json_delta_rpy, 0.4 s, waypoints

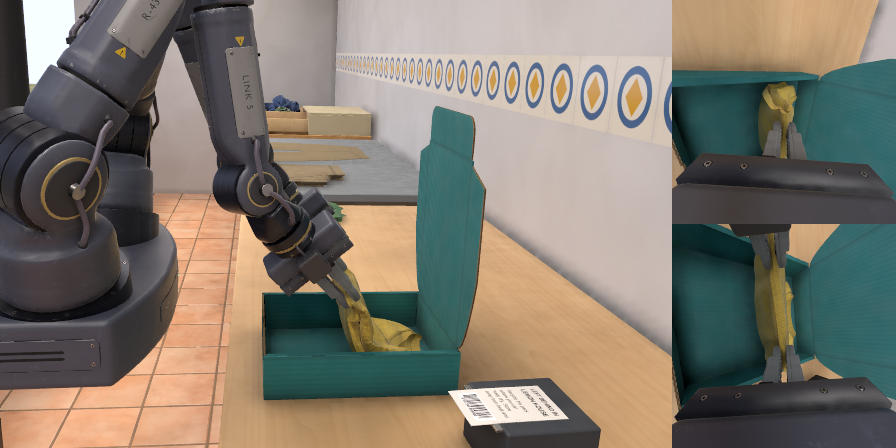R 422 -73 130, 63 25 -74, 77 -2 64, 6. L 424 55 130, 64 -10 -76, 77 -2 64, 8. Base. Camera 274 -937 458, 14 96 -25, 99 -14 3

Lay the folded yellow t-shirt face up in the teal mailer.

{"right": {"position": {"x": -40.0, "y": 3.2, "z": -40.1}, "rotation": {"roll": -0.1, "pitch": 5.1, "yaw": 0.0}}, "left": {"position": {"x": -40.0, "y": 3.5, "z": -39.6}, "rotation": {"roll": 0.0, "pitch": 5.3, "yaw": -0.1}, "grip": 0.06}, "base": {"forward": 0.0, "left": -0.1, "turn_left": 0.0}}
